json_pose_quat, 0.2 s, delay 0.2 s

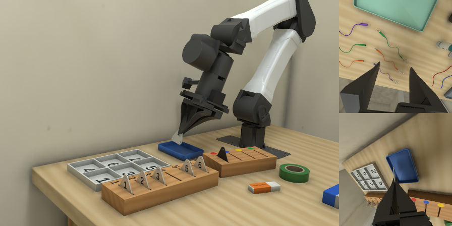R 260 -366 63, 37 -8 -93, -89 24 -38, 1. L 398 292 122, -1 1 -100, -6 100 1, 75. Camera 881 256 311, -66 -71 -23, -74 67 4
{"right": {"position": [0.260, -0.366, 0.063], "rotation": [0.125, -0.599, 0.777, -0.147], "gripper": 0.001}, "left": {"position": [0.398, 0.292, 0.122], "rotation": [0.004, 0.028, -1.000, -0.003], "gripper": 0.075}}

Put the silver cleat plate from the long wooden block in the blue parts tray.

{"right": {"position": [0.255, -0.365, 0.053], "rotation": [0.157, -0.597, 0.764, -0.187], "gripper": 0.000}}
